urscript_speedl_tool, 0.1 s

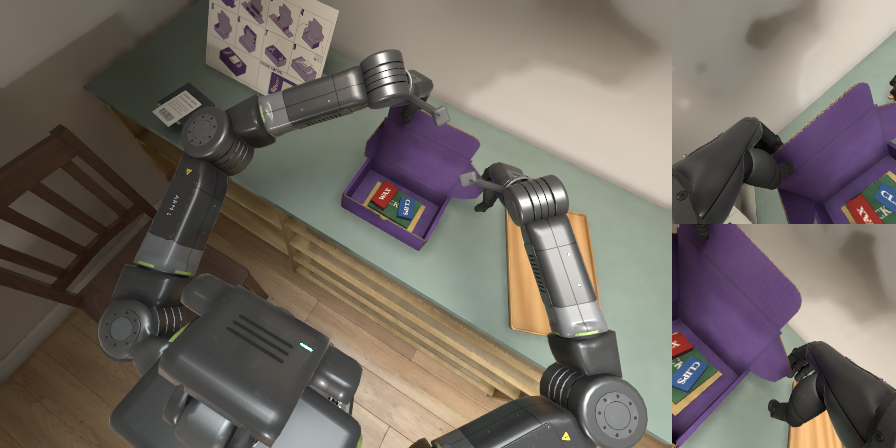R 361 623 352, 2 100 5, 34 -5 94, 45, tips 15 17 124, 21 79 126, 3 76 125, -12 76 122, -27 78 110. L 190 545 504, 9 99 11, -63 15 -77, 0, tips 16 -40 123, 21 -51 126, 2 -50 124, -12 -48 122, -27 -49 109. Base. Camera 1602, 5 91 40, 100 -5 0

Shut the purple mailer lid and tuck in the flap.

speedl(in_tool([0.125, -0.061, 0.008, -0.26, 0.08, -0.06]), a=5) # right
rq_move(140) # right
set_thumb([0.000, 0.000, 0.000]) # right
set_index([-0.002, -0.011, 0.002]) # right
set_middle([0.000, 0.000, 0.000]) # right
set_ring([0.000, 0.000, 0.000]) # right
set_little([0.000, 0.000, 0.000]) # right
speedl(in_tool([0.000, 0.000, 0.000, 0.00, 0.00, 0.00]), a=5) # left
rq_move(255) # left
set_thumb([0.000, 0.000, 0.000]) # left
set_index([0.000, 0.000, 0.000]) # left
set_middle([0.000, 0.000, 0.000]) # left
set_ring([0.000, 0.000, 0.000]) # left
set_little([0.000, 0.000, 0.000]) # left
set_base([0.000, 0.000, 0.00])
